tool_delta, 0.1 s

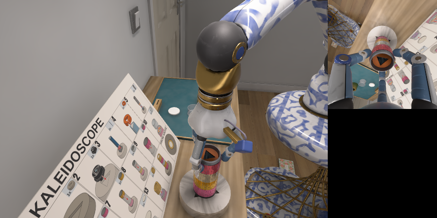R 79 375 312, 0 100 0, -99 0 12, 56, tips 0 -37 146, 32 18 146, -31 18 146. Base. Camera 1364, -3 61 79, 100 5 0

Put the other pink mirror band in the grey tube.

R500500499500500500504t500498500i502501500m498501500 B500500500
